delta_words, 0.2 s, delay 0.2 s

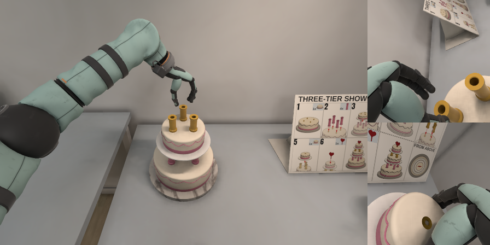R 609 396 228, -6 100 1, 82 4 57, 81, tips 13 -12 102, 18 91 104, 3 83 105. L 0 271 445, 2 100 -8, -86 -2 -52, 36, tips 13 -15 105, 17 -63 106, 3 -63 105. Base. Head 0 25. Camera 566, 0 63 78, 100 0 0

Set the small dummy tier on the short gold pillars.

R left 79 up 53 away 19 tipaway 1 ccw 14 tipleft 3 close 9t500515503i499487504m500493500 L right 6 up 65 near 51 tipaway 1 cw 15 open 1t499500500i500500500m500499500 B500500500
